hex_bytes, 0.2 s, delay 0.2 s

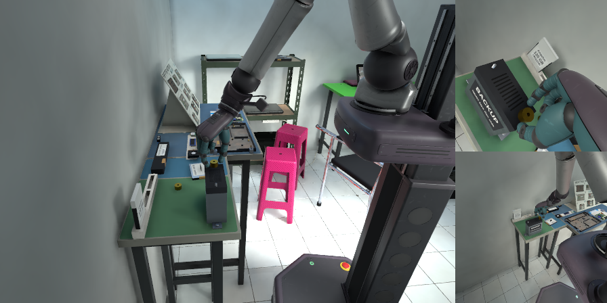R -35 370 645, 0 100 0, -82 0 -57, 17, tips 16 25 124, 16 69 125, 6 44 74, -10 41 66, -21 39 59. Base. Camera 502, 0 47 88, 100 -1 0

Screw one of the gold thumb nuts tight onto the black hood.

7F97FD7FE80380075CE9F80180D80080E7E0801800800800800800800800800800800800800
